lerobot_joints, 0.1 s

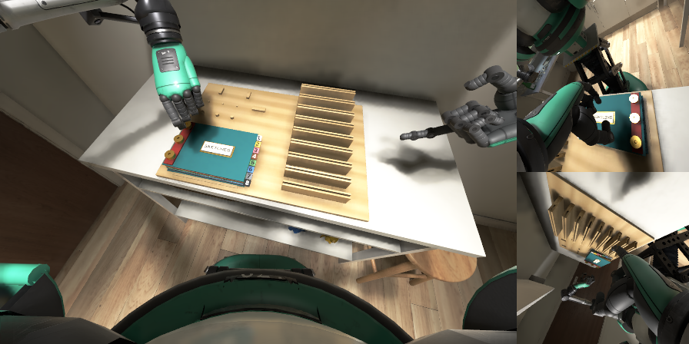R joints -10 55 36 110 -52 89 -56, 401 -306 238, 32 91 27, -7 31 -95, 56, tips 17 21 106, 26 143 97, 6 40 64, -10 38 59, -21 38 54. L joints 106 41 -100 85 128 -105 -117, 443 180 140, 0 2 -100, 96 29 0, 23, tips 17 -20 106, 17 -73 108, 6 -43 74, -9 -40 65, -21 -39 60. Torso joints 232. Base. Head 1 52. Camera 131 2 445, 49 1 -87, 2 -100 0
{"right_j1.pos": -10.2, "right_j2.pos": 54.8, "right_j3.pos": 36.2, "right_j4.pos": 109.7, "right_j5.pos": -51.9, "right_j6.pos": 88.6, "right_j7.pos": -55.5, "right_grip.pos": 58, "right_thumb_x.pos": 16.8, "right_thumb_y.pos": 21.2, "right_thumb_z.pos": 106.0, "right_index_x.pos": 26.3, "right_index_y.pos": 143.3, "right_index_z.pos": 96.8, "right_middle_x.pos": 5.5, "right_middle_y.pos": 40.2, "right_middle_z.pos": 63.9, "right_ring_x.pos": -9.7, "right_ring_y.pos": 37.7, "right_ring_z.pos": 59.2, "right_little_x.pos": -21.0, "right_little_y.pos": 37.6, "right_little_z.pos": 54.1, "left_j1.pos": 106.0, "left_j2.pos": 41.4, "left_j3.pos": -100.4, "left_j4.pos": 84.8, "left_j5.pos": 128.3, "left_j6.pos": -104.8, "left_j7.pos": -117.3, "left_grip.pos": 24, "left_thumb_x.pos": 17.0, "left_thumb_y.pos": -20.5, "left_thumb_z.pos": 106.3, "left_index_x.pos": 16.9, "left_index_y.pos": -73.5, "left_index_z.pos": 107.8, "left_middle_x.pos": 6.5, "left_middle_y.pos": -43.5, "left_middle_z.pos": 74.4, "left_ring_x.pos": -9.4, "left_ring_y.pos": -40.2, "left_ring_z.pos": 65.4, "left_little_x.pos": -21.5, "left_little_y.pos": -38.7, "left_little_z.pos": 60.0, "t1.pos": 231.8, "forward.pos": 0.0, "left.pos": 0.0, "turn_left.pos": 0.0, "pan.pos": 1.4, "tilt.pos": 52.4}

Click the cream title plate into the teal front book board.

{"right_j1.pos": -10.2, "right_j2.pos": 54.8, "right_j3.pos": 36.1, "right_j4.pos": 109.7, "right_j5.pos": -52.0, "right_j6.pos": 88.6, "right_j7.pos": -55.7, "right_grip.pos": 58, "right_thumb_x.pos": 16.8, "right_thumb_y.pos": 21.1, "right_thumb_z.pos": 105.9, "right_index_x.pos": 26.3, "right_index_y.pos": 142.8, "right_index_z.pos": 96.8, "right_middle_x.pos": 5.5, "right_middle_y.pos": 39.9, "right_middle_z.pos": 64.6, "right_ring_x.pos": -10.0, "right_ring_y.pos": 37.7, "right_ring_z.pos": 59.5, "right_little_x.pos": -20.4, "right_little_y.pos": 37.5, "right_little_z.pos": 54.2, "left_j1.pos": 107.1, "left_j2.pos": 45.0, "left_j3.pos": -100.3, "left_j4.pos": 84.3, "left_j5.pos": 130.0, "left_j6.pos": -103.2, "left_j7.pos": -112.5, "left_grip.pos": 24, "left_thumb_x.pos": 16.9, "left_thumb_y.pos": -20.3, "left_thumb_z.pos": 106.3, "left_index_x.pos": 16.9, "left_index_y.pos": -73.6, "left_index_z.pos": 107.7, "left_middle_x.pos": 6.5, "left_middle_y.pos": -43.6, "left_middle_z.pos": 74.8, "left_ring_x.pos": -9.4, "left_ring_y.pos": -40.3, "left_ring_z.pos": 64.6, "left_little_x.pos": -21.2, "left_little_y.pos": -39.1, "left_little_z.pos": 59.7, "t1.pos": 233.1, "forward.pos": 0.0, "left.pos": 0.0, "turn_left.pos": 0.0, "pan.pos": 1.4, "tilt.pos": 52.4}
